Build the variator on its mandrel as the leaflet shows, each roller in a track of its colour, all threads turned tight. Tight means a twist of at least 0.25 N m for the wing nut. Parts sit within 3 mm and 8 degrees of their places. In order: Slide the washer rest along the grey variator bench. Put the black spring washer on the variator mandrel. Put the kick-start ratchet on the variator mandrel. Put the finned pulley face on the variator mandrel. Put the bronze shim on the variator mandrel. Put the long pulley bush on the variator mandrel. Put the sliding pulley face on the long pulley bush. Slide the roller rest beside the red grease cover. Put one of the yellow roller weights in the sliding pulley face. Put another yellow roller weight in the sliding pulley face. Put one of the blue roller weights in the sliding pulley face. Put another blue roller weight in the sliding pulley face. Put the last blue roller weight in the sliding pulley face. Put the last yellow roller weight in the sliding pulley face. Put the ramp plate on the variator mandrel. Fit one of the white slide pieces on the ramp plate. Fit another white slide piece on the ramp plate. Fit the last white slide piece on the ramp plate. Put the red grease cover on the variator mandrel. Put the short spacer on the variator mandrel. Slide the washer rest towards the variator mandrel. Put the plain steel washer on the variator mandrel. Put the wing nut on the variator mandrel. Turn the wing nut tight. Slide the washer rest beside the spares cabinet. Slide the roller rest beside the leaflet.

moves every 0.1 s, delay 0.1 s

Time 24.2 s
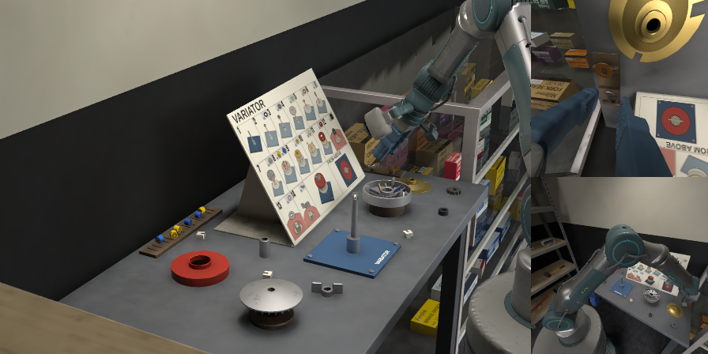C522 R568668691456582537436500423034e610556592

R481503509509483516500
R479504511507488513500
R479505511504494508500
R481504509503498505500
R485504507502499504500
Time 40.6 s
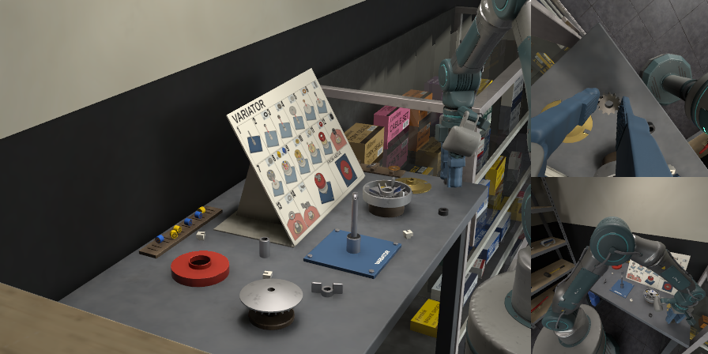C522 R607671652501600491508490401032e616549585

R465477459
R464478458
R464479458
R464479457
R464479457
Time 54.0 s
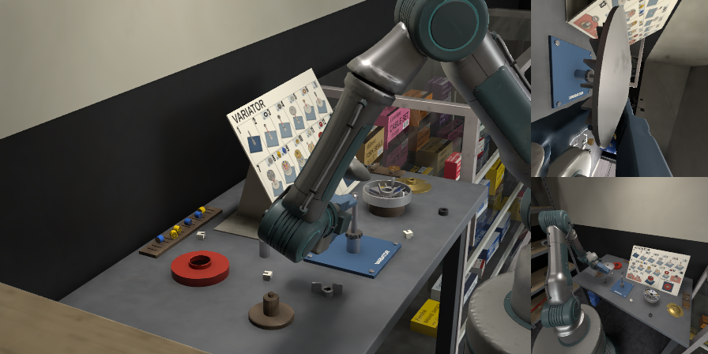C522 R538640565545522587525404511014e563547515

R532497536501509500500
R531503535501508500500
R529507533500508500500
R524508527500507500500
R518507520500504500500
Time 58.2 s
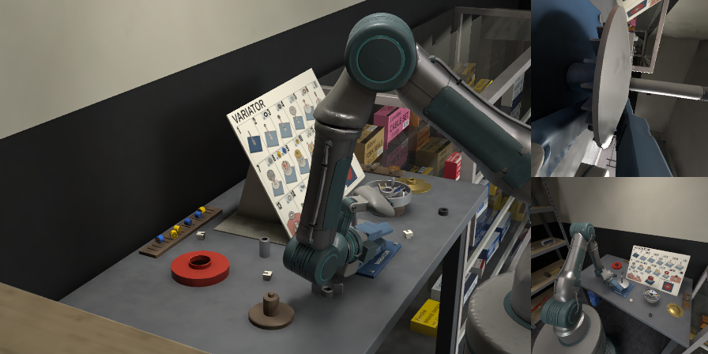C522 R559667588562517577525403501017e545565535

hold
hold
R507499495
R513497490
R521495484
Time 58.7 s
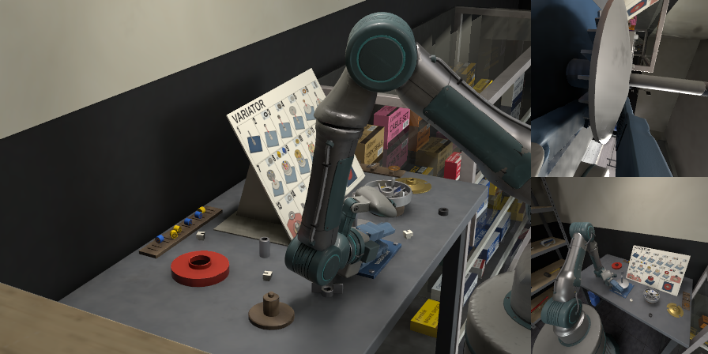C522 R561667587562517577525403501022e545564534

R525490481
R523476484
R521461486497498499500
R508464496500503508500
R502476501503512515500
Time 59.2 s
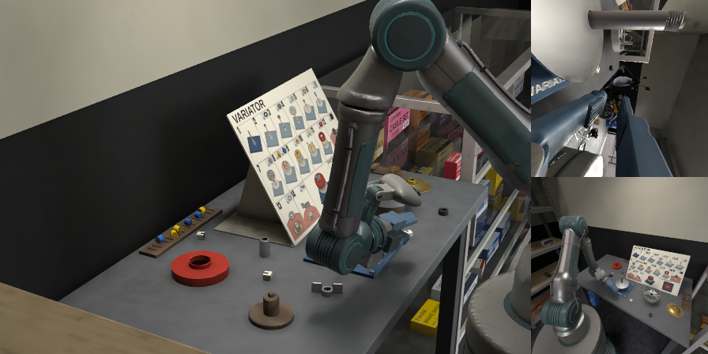C522 R569656580563518576528404500022e553555529

R501483503506517519500
R502485503508519521500
R503488504509520521500
R503491505509520520500
R503493507509520519500
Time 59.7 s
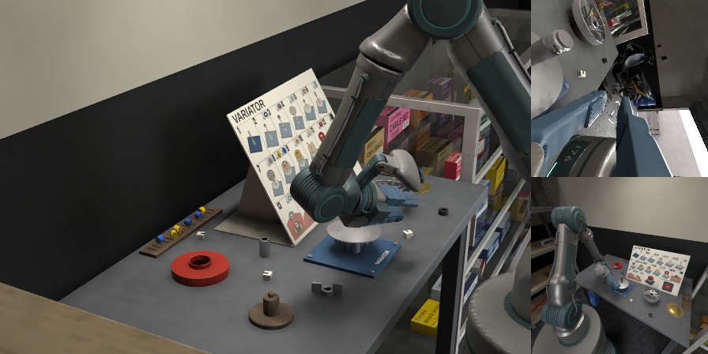C522 R570649582575534557556421475022e567545534

R503493508510521519500
R503495509510521518500
R502496511510521517500
R502497513511521517500
R502497514511522517500
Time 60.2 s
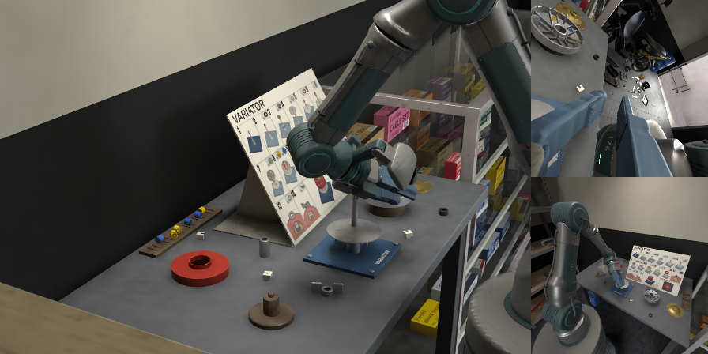C522 R570647586579551536561448439022e576541540

R503498515511522516500
R502499517511522515500
R502499518512523514500
R502499519512523514500
R502501521512523514500
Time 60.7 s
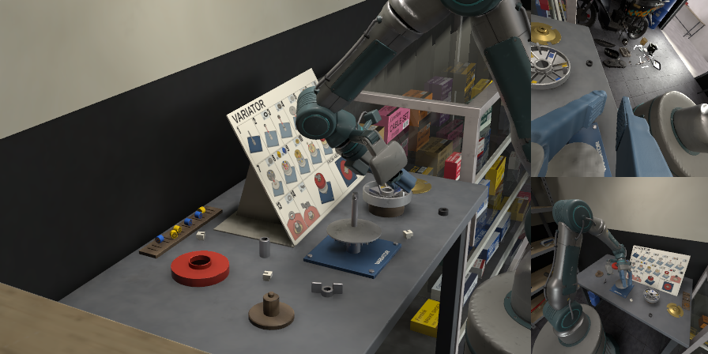C522 R571646595573566516539479410022e583539547

R501502522512523513500
R501502524512524512500
R501502525512524512500
R502503526511524512500
R502504527511524512500
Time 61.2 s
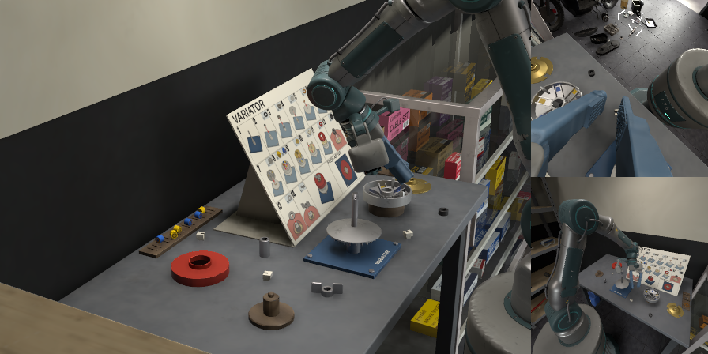C522 R572648607561579503498505400022e588539553

R501505530512524511500
R501505531512525511500
R501506532511525511500
R502506533511525510500
R502507535511525510500
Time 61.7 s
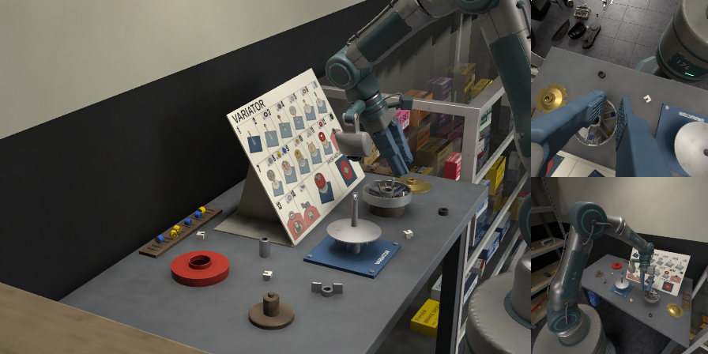C522 R572651624544589495453519414022e592541562

R501508536511525510500
R502508538511525510500
R501509539510526510500
R501509540510526509500
R501510542510526509500
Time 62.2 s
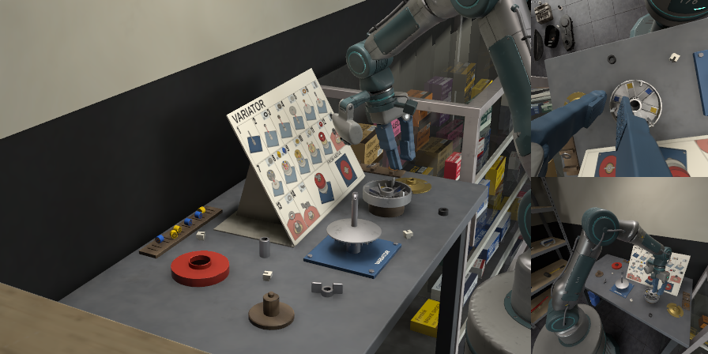C522 R573656644526596495416520450022e595545572

R502510543510526509500
R502511545509526510500
R502513546509526510500
R502514548510526510500
R502515549510526510500
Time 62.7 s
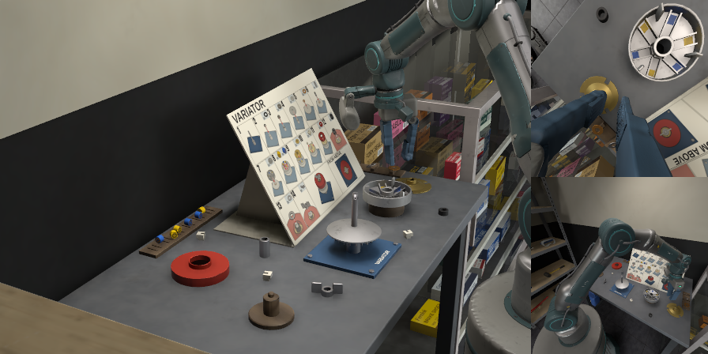C522 R575663667510599502401510498022e598553585

R502516549509526510500
R502517547508524509500
R501515542507521508500
R500511530506516506500
R500506519505510504500
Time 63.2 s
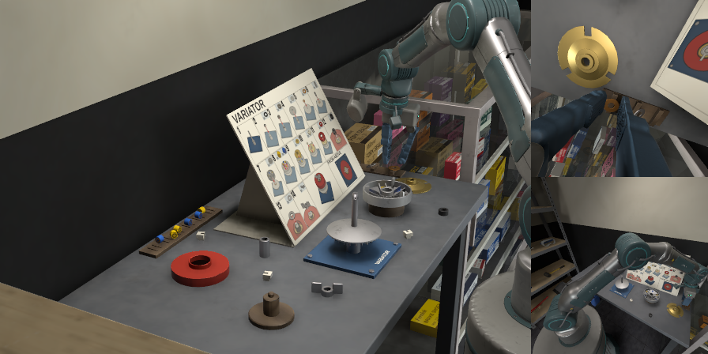C522 R576672692498599513409493540022e601565599

R500502508
R500499502502501500500
hold
hold
hold
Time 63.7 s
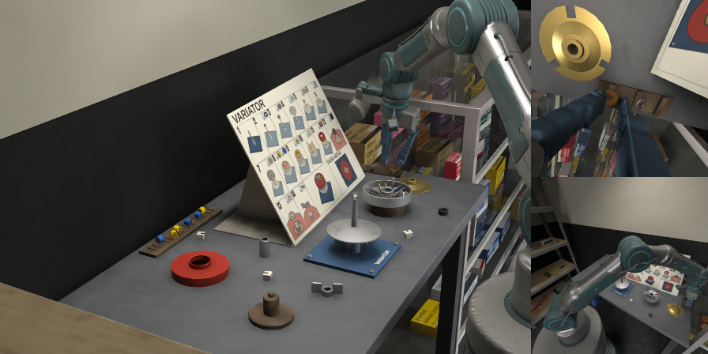C522 R576673695497598517412489545022e601568601

hold
R499498498
R499498497
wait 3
R500498499500500500511
hold
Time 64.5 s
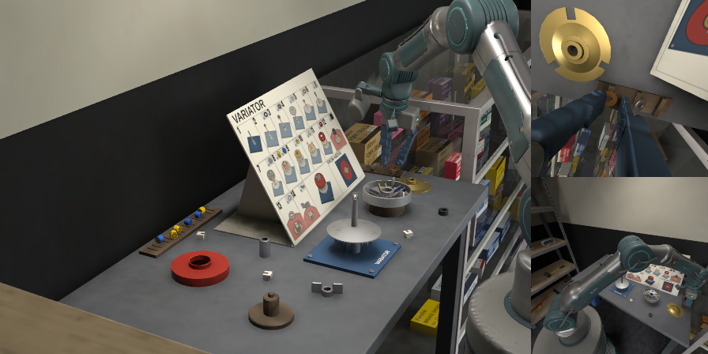C522 R576673695497598517411489545022e601568600

hold
R500499498
R500503498
R499509496
R499513496
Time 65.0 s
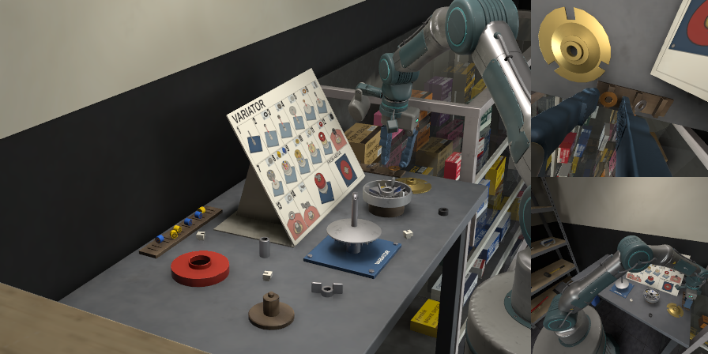C522 R576674695497598517411489545033e601568601

R499512497
R500508499
hold
hold
R500499499500500500485
hold
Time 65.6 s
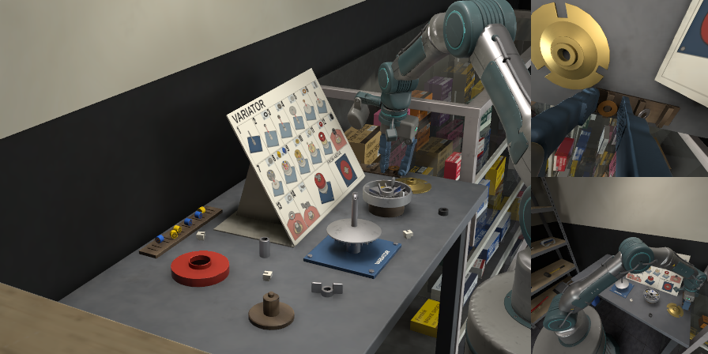C522 R576679694497598517411489545033e600570602

hold
hold
R500498498
R500491497
R499482494
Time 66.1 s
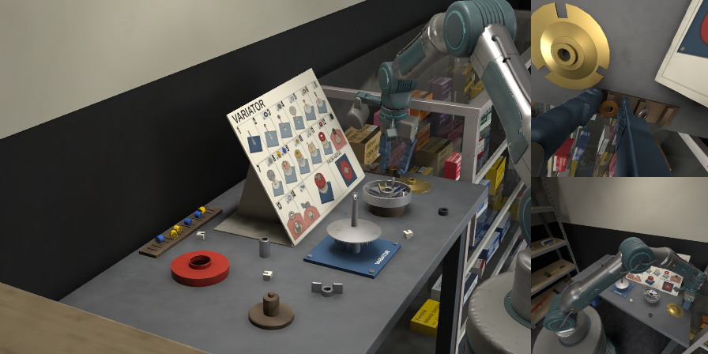C522 R576679694497599517411490545028e600570602

R495474482
R490473468
R486476456
R483480449
R483483447
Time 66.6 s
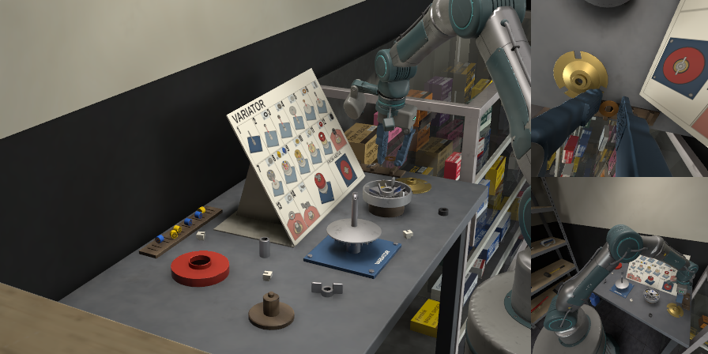C522 R571667680497598518411489545028e600558591

R483483446
R483484446
R483483446
R483483447
R483483447
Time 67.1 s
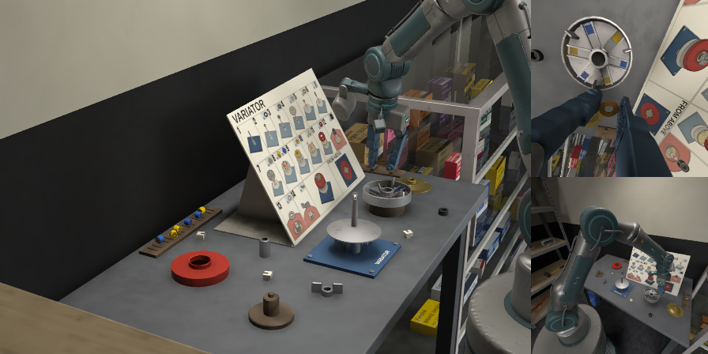C522 R562659653497598518411489545028e599544572

R483484447
R483484446
R483483446
R483483447
R483484447
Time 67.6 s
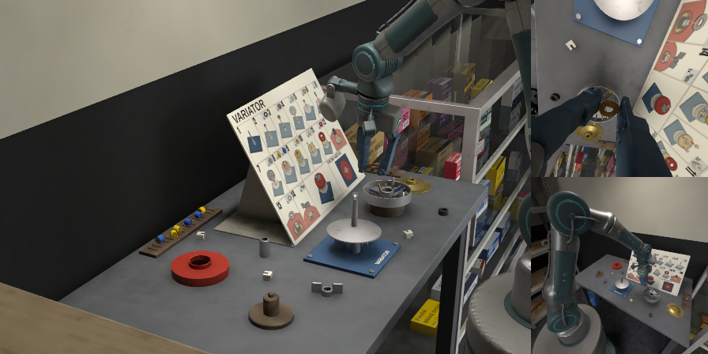C522 R552651626497598518411489545028e601535552

R483485447
R483487446
R483489446
R484492449
R485495454
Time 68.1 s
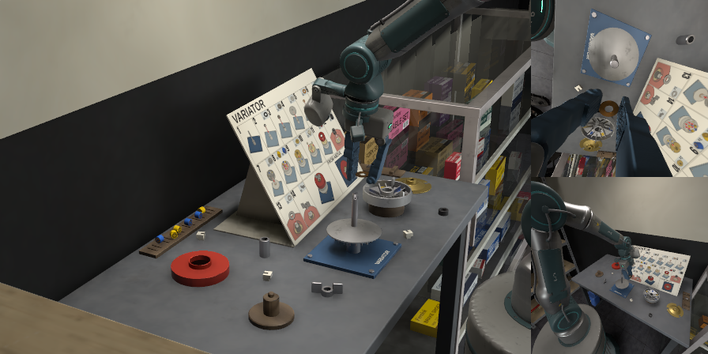C522 R543645599498598519411489545028e606530537

R489498465498500501500
R493499477
R496499489
hold
hold
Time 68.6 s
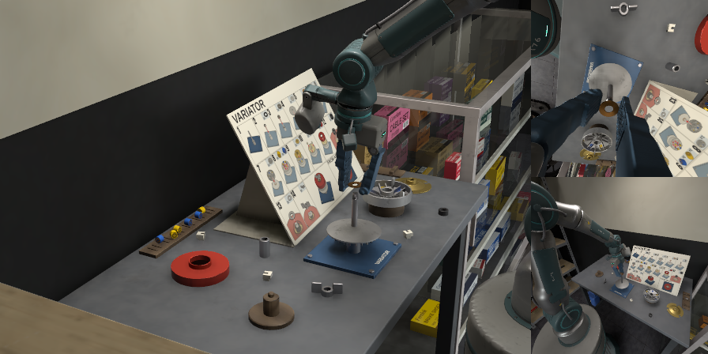C522 R538644586497598517411489545028e608529531

hold
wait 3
R502499501
hold
hold
hold
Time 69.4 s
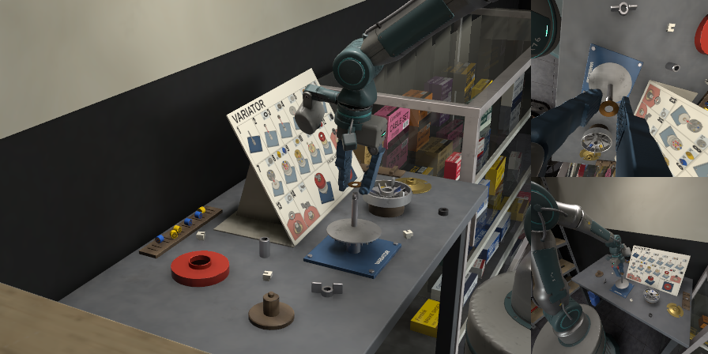C522 R539644587497599517411489545028e608529532

R501504499
R501510500
R501511500
R501510500
R501511499
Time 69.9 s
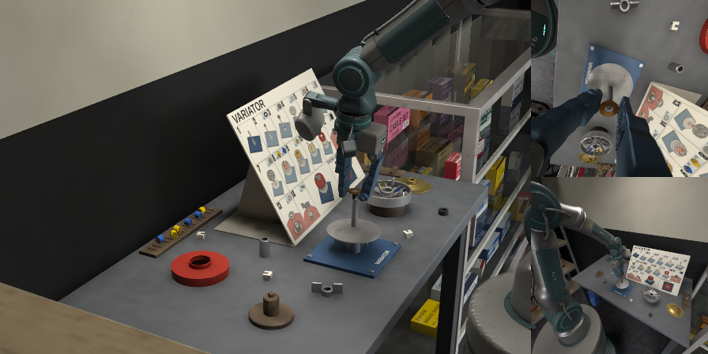C522 R539648587497599517411490545028e607530533

R501515499
R501521500
R501526500
R501524500
R501519499
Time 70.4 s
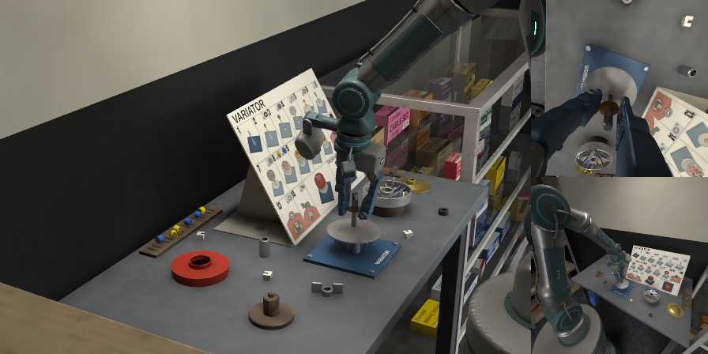C522 R539659587497599517412490545028e601531536

R501512499
R501507500
R501503500
hold
hold
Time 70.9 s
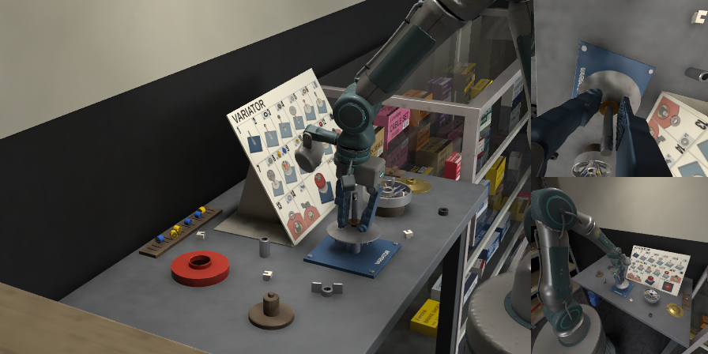C522 R539664587497599517411489545028e597532539

hold
R501499500500500500510
R501499500500500500505
hold
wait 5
R500491499
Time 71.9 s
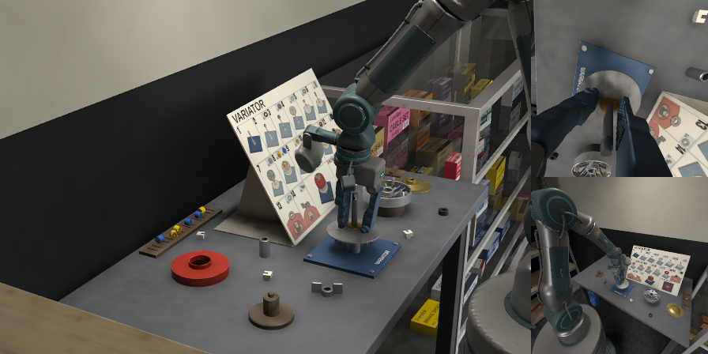C522 R539664587497599517411489545033e597533539

R500481500
R500468500
R500460499500498500500
R495464491499491500500
R488477483498483499500
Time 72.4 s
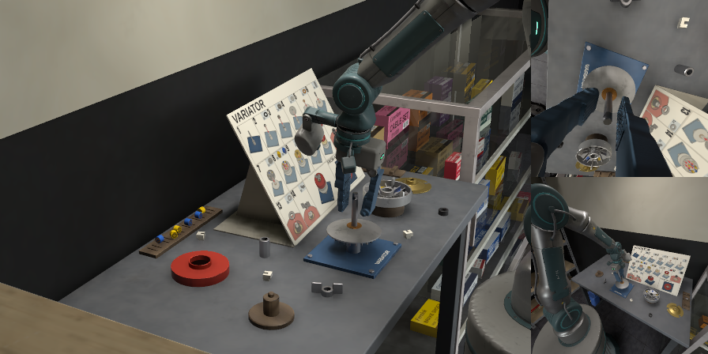C522 R538651586496598517410489543033e606530533

R478502477497474498500
R469520477496467498500
R462526486495462497500
R457522497495460497500
R452519505496459497500
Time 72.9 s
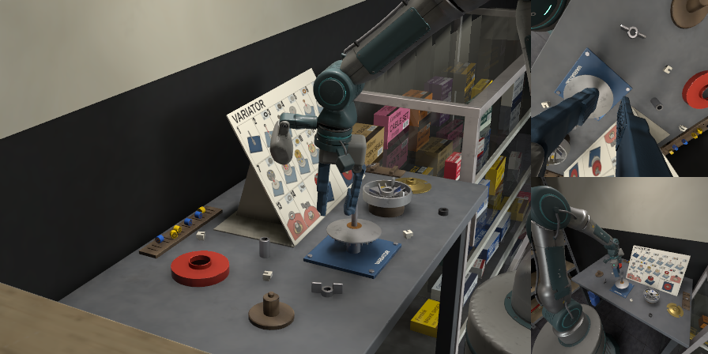C522 R526654578494599509400494498033e597532536

R449519508497460496500
R453517509498464496500
R460515508499469497500
R472509505499478498500
R482506503499486499500
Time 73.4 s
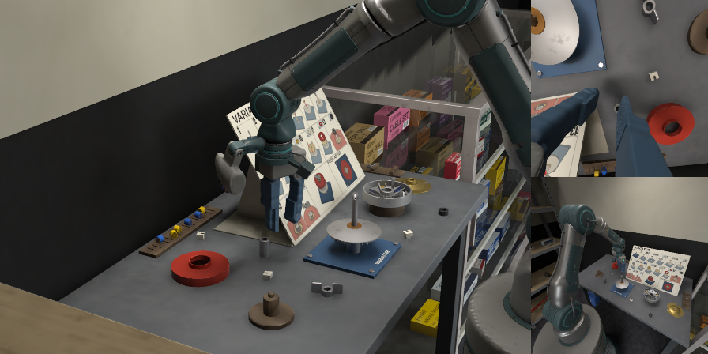C522 R500664582500600500425500433033e570546548

R492502502500493500500
hold
hold
hold
hold
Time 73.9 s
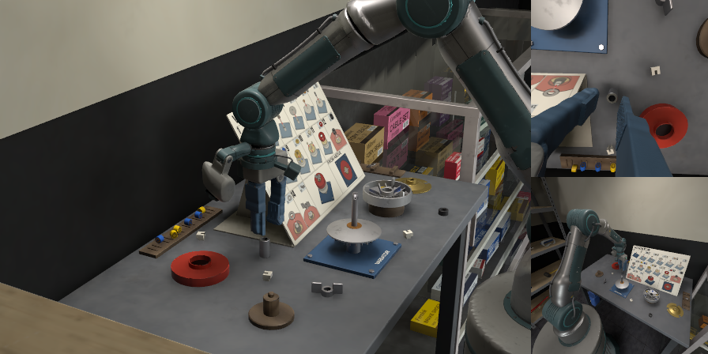C522 R496666583501600500432500427033e568548549

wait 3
R502498501
hold
hold
R501499500
R501503500500500501491
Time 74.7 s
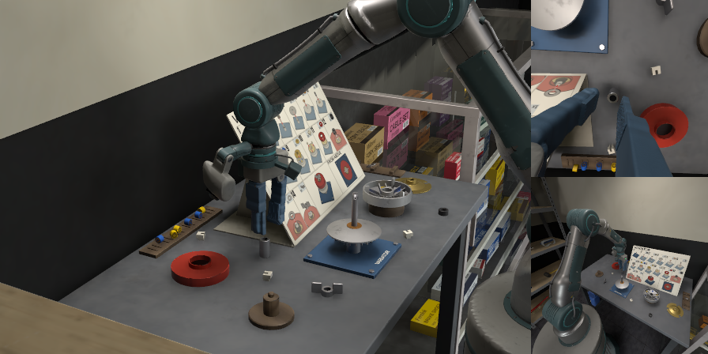C522 R497665583500600500432500427033e568547549

R501509500
R501515500
R501518500
R501517500
R501513500
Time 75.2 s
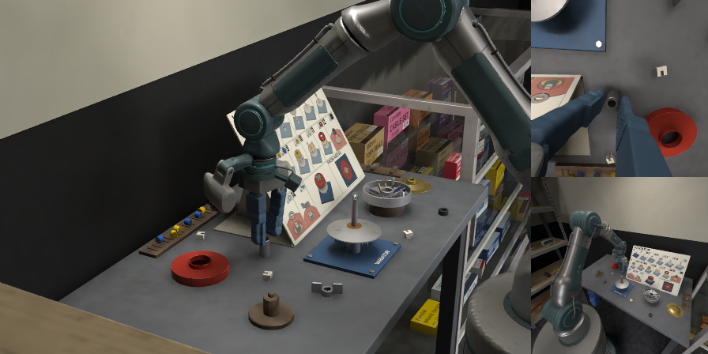C522 R497672583500600500432500427024e566549550

R501507500
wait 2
R502499500
hold
R501499500500500500476
hold
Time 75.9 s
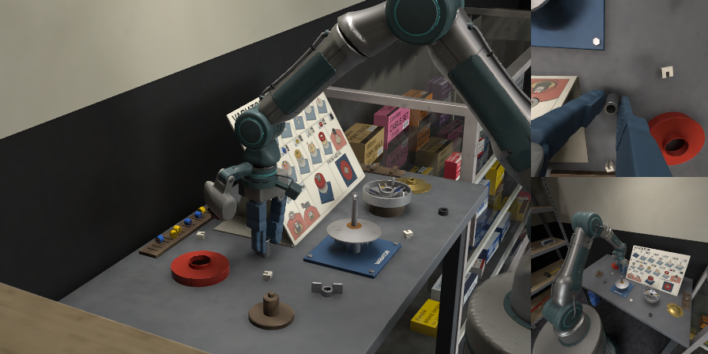C522 R497676583500600500432500427024e564551551

hold
hold
hold
hold
R502494500
R502485500
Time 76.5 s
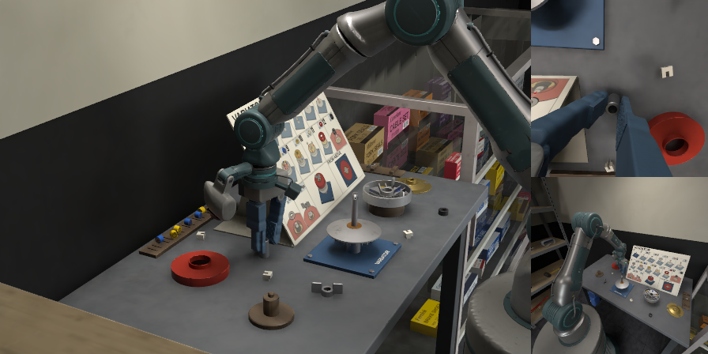C522 R496676583500600500432500427019e564551551

R506473500
R511463501
R521458501
R531458501
R539460501
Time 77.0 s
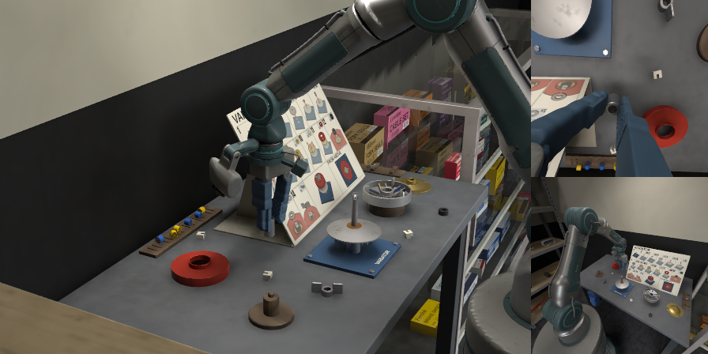C522 R501662583499600500432500427019e573544548

R544462502
R547464502
R549467503
R550473502
R549481502
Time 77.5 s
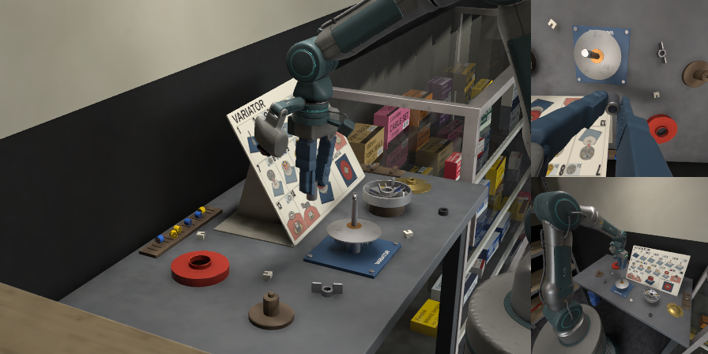C522 R525642584498600500432499427019e599532538

R542489502
R531495502
R518499501
R508500500
hold
